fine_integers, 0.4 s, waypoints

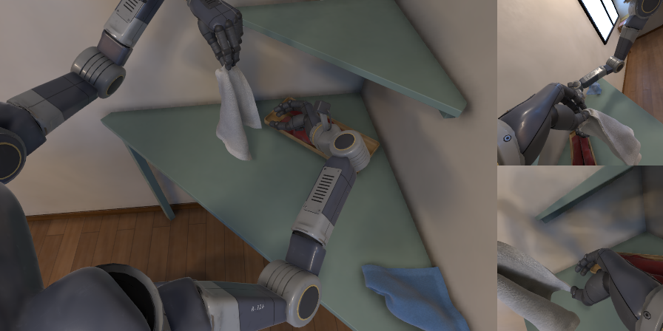R 617 -16 202, -31 85 -42, 94 34 0, 30, tips 15 26 124, 24 71 125, 6 71 125, -10 40 65, -21 39 59. L 548 74 371, -4 -34 -94, 12 93 -34, 0, tips 20 -43 124, 24 -61 124, 5 -51 126, -10 -43 56, -22 -42 51. Base. Camera 158 -360 776, 42 42 -81, 66 -75 -5
61657,-1643,20150,-12045,-17105,-7635,2991,1508,2574,12379,2383,7057,12544,645,7072,12477,-990,4003,6538,-2142,3896,5876,54757,7433,37131,-1971,-30682,5381,0,1968,-4337,12380,2363,-6055,12430,488,-5124,12578,-998,-4316,5580,-2173,-4187,5059,0,0,0

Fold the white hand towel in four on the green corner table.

61024,2023,19193,-11994,-17144,-7682,3577,1475,2149,12431,2417,7192,12572,644,7274,12526,-992,4007,6639,-2129,3901,5931,54766,7430,37164,-1976,-30677,5379,0,1728,-6307,11493,2256,-5360,12233,502,-4055,11985,-1004,-4284,5580,-2135,-4187,5053,25,6,1
